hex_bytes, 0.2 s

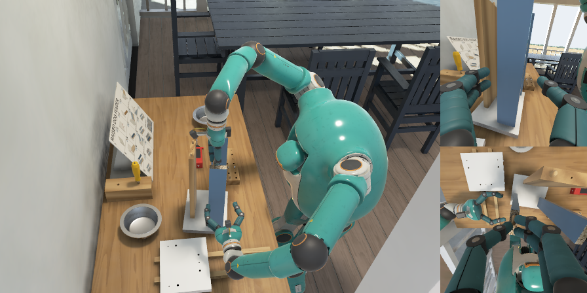R 18 888 883, 1 100 -3, -16 3 99, 1, tips 0 -10 146, 12 9 147, -12 7 146. L 45 1075 827, -20 -2 98, 98 -4 19, 80, tips 0 49 145, 12 -48 147, -12 -47 146. Base. Camera 1283, 2 68 73, 100 -4 0

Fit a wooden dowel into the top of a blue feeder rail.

7FB80580A800800800FF08008008008008008008008008008008008008008008005D2800800800800800800800800800800800800
